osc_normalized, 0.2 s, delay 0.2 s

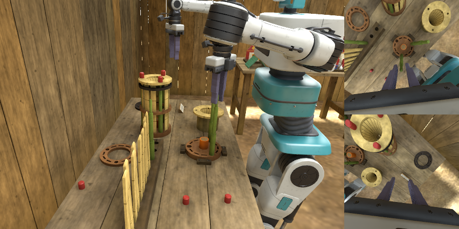R 498 -382 348, 0 0 -100, 51 -86 0, 48. L 295 60 277, 0 0 -100, -64 -77 0, 28. Base. Camera 399 957 608, 7 -91 -41, -100 -8 2

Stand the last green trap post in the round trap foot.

[0.000, 0.000, 0.000, 0.000, 0.000, 0.000, 0.25, -0.003, 0.000, 0.108, 0.000, 0.000, 0.000, 0.57, 0.000, 0.000, 0.000]
